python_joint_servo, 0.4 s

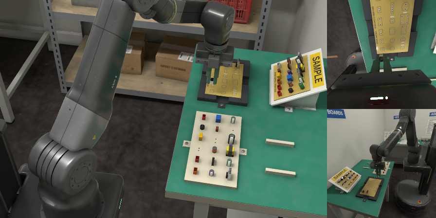R joints -62 45 72 0 63 -26, 387 466 61, 0 -1 -100, 100 -4 0, 9. Torso joints 381. Base. Camera 374 -618 960, -9 72 -69, 99 14 1
arm.servo_j([-1.074, 0.781, 1.259, -0.005, 1.108, -0.457])
arm.gripper.move(0.009)
torso.move(0.381)
base.move(0.000, 0.000, 0.000)

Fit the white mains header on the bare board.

arm.servo_j([-1.136, 0.956, 0.918, -0.002, 1.270, -0.398])
arm.gripper.move(0.007)
